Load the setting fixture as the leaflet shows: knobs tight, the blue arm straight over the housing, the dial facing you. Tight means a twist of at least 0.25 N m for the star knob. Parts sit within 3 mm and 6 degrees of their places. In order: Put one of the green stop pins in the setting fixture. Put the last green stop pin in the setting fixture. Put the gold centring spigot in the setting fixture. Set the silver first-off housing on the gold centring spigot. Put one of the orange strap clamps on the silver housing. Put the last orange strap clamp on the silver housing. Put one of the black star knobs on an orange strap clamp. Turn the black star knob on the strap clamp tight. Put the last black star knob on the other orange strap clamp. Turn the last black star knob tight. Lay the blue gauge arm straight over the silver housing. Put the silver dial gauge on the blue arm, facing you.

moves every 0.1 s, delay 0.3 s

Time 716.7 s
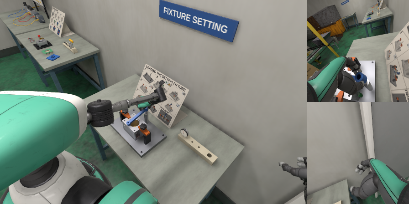C543 R606625319490565575599500514044t515517624i524576625m507577625r490540566l479539559e530590215 L487693448505596526596503472023t515474624i524436626m507435626r490457556l478458551e447627374

hold
L498500500
hold
hold
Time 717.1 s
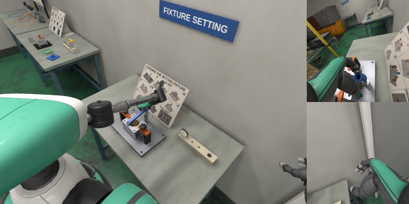C543 R605625319490565575599500514044t515517624i524576625m507577625r490540566l479539559e530592215 L487694448505596526596503472023t515474624i524436626m507435625r490457556l478458551e447628374

L499501499
hold
L499502499
L498502500
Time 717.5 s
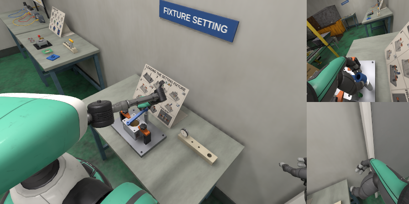C543 R606626319490565575599500514044t515517624i524576625m507577625r490540566l479539559e530592215 L487694448504596526596503472023t515474624i524436626m507435625r490457556l478458551e447628374

L497501500
L498500500
hold
L499501499
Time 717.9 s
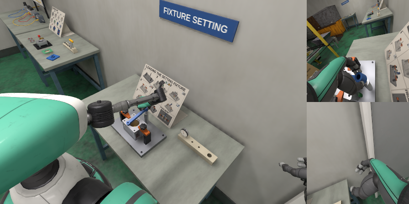C543 R605626319490565575599500514044t515517624i524576625m507577625r490540566l479539559e530592215 L487694448504596526596503472023t515474624i524436626m507435625r490457556l478458551e447628374

L499502500
hold
L498501500
L497500501
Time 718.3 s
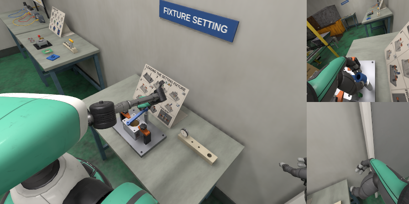C543 R606626319490565575599500514044t515517624i524576625m507577625r490540566l479539559e530592215 L487694448505596526596503472023t515474624i524436626m507435625r490457556l478458551e450626371

L497501501
L499501500
hold
L499502500
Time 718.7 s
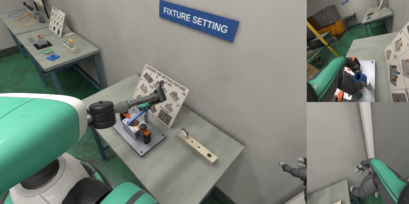C543 R605626319490565575599500514044t515517624i524576625m507577625r490540566l479539559e530592215 L487694448505596526596503471023t515474624i524436626m507436625r490457556l478458551e450626371

hold
L499503500
L498502501
L497501503
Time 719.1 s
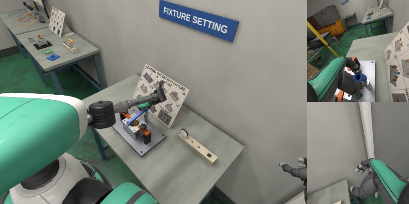C543 R605626319490565575599500514044t515517624i524576625m507577625r490540566l479539559e530592215 L487694448505596526596503472023t515474624i524436626m507436625r490457556l478458551e449627372

L496501503
L496500504
L498499502
L499500500t504467487i497516494m499516493
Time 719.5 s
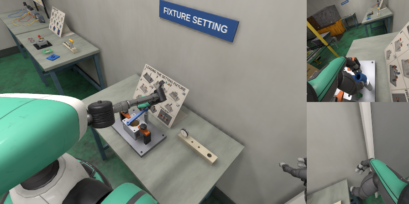C543 R605626318490565575599500514044t515517624i524576625m507577625r490540566l478539559e530592215 L487694448505596526596503471023t515474624i524436626m507435625r490457556l478458551e448628373

L499501500
L498502500
hold
hold
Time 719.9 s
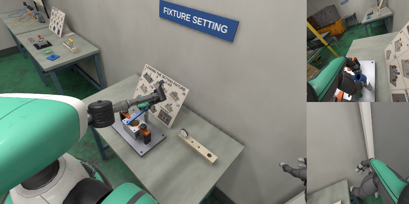C543 R606626319490565575599500514044t515517624i524576625m507577625r490540566l479539559e530592215 L487693448505596526596503472023t514474624i523436625m506435625r490457556l478458551e448627373

L498500502
hold
L498501501
hold
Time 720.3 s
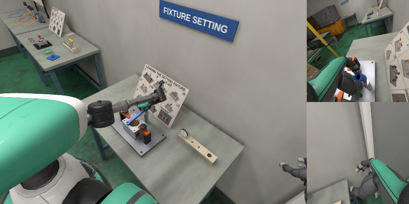C543 R606626318490565575599500514044t515517624i524576625m507577625r490540566l479539559e530592215 L487694448505596526596503471023t514474624i523436625m506436625r490457556l478458551e447628374

hold
hold
L498501501500500500500
hold
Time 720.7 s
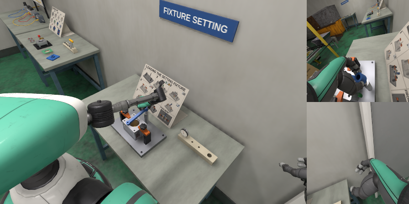C543 R605626318490565575599500514044t515517624i524576625m507577625r490540566l479539559e530592215 L487693448505596526596503471023t514474624i523436625m506436625r490457556l478458551e447628374

Lt505467487
hold
hold
hold
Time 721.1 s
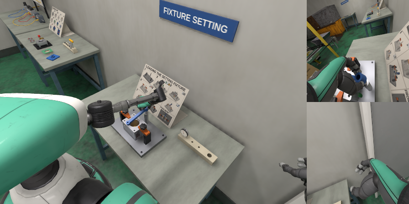C543 R605626318490565575599500514044t515517624i524576625m507577625r490540566l479539559e530592215 L487694448505596526596503471023t514474624i523436625m506436625r490457556l478458551e447628374

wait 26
Lt506467487
hold
hold
hold
hold
L498500501
hold
hold
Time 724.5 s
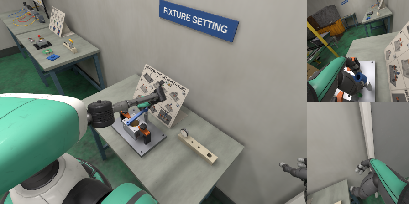C543 R605626318490565575599500514044t515517624i524576625m507577625r490540566l479539559e530592215 L487694448505596526596503471023t515474624i523436625m506436625r490457556l478458551e447628374

hold
hold
L499500500
hold
hold
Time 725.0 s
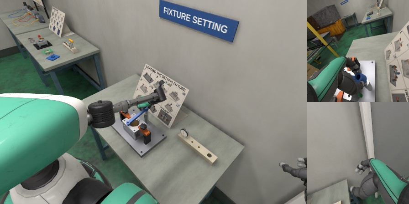C543 R605626318490565575599500514044t515517624i524576625m507577625r490540566l479539559e530592215 L487693448505596526596503471023t515474624i523436625m506436625r490457556l478458551e448627373

hold
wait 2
Le495502504
hold
hold
